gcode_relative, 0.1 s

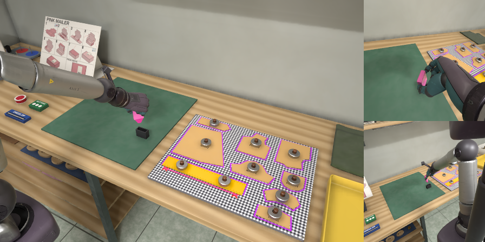R 599 -71 135, 32 35 -88, 73 -68 0, 22, tips 14 22 124, 15 72 125, 6 45 63, -10 42 56, -22 41 51. Base. Camera -83 -621 746, 70 36 -61, 45 -89 -1

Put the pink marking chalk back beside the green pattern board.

G91 G1 X-0.8 Y-0.7 Z-0.5 A1.0 B-0.8 C-3.3 S6.6
